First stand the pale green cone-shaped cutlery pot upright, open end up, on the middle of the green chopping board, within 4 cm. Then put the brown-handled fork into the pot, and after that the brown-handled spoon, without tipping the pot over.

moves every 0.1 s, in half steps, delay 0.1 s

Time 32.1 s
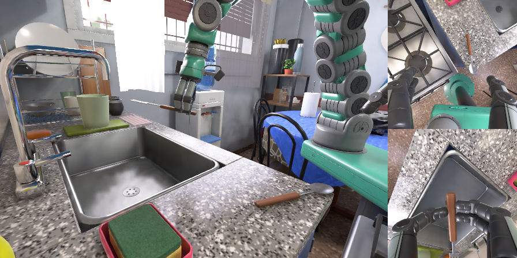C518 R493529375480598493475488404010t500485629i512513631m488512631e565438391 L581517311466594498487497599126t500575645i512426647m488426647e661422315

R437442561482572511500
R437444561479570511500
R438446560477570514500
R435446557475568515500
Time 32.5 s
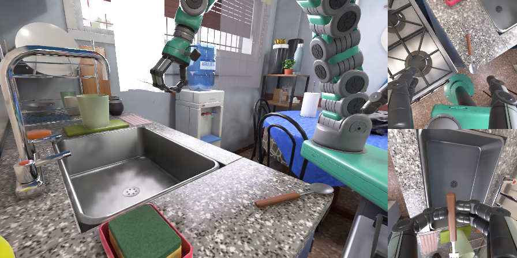C518 R479516388469595493431473433010t500485629i512513631m488512631e562435400 L581517311466594498487497599126t500575645i512426647m488426647e661422315

R428452553473566518500
R425458551469566523500
R419462545466562529500
R415464544462560533500
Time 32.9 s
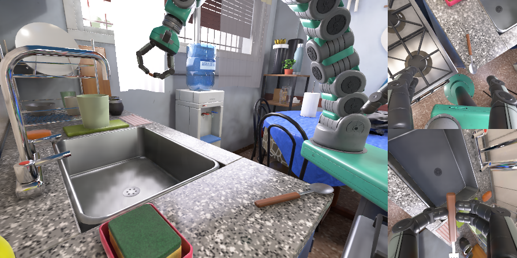C518 R463505401453588494413453482010t500485629i512513631m488512631e559435408 L581517311466594498487497599126t500575645i512426647m488426647e661422315

R413466543459558536500
R413466540457554536500
R411468539454550536500
R412468542452548538500
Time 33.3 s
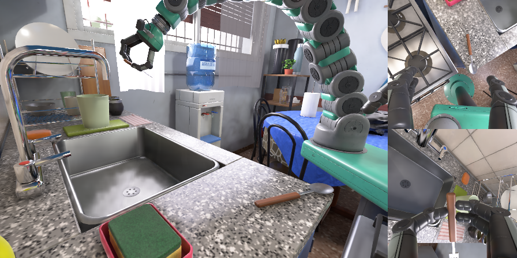C518 R444497411432573495431437535010t500485629i512513631m488512631e555439413 L581517311466594498487497599126t500575645i512426647m488426647e661422315

R410468540450546538500
R410470540447542538500
R410470540445536540500i500495497
R410468540444532541500
